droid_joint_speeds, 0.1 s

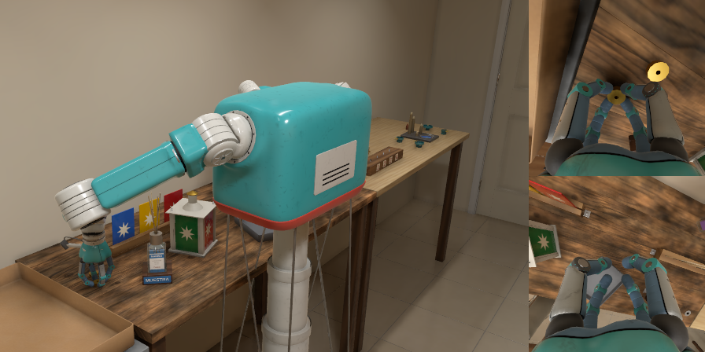R joints 49 58 -42 124 -116 96 -2, 437 -252 268, 31 2 -95, -36 -92 -14, 24, tips 0 -19 123, 19 0 123, 0 19 123, -19 0 123. L joints 37 59 -65 94 -116 66 29, 401 360 17, 1 -1 -100, 97 -24 1, 19, tips 0 16 122, 17 0 122, 0 -17 122, -16 0 122. Torso joints 613. Base. Camera -800 1154 829, 58 -74 -33, -78 -62 3

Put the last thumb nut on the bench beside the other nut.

[0.01, -0.01, 0.00, -0.01, 0.00, 0.00, 0.00, 0.81, 0.000, 0.000, 0.000, 0.000, 0.000, 0.000, 0.000, 0.000, 0.000, 0.000, 0.000, 0.000, 0.00, -0.02, -0.01, -0.07, 0.01, -0.03, -0.05, 0.96, 0.000, 0.050, 0.030, 0.080, 0.000, 0.050, 0.000, -0.080, 0.040, -0.080, -0.010, 0.040, 0.000, 0.000, 0.000, 0.00]
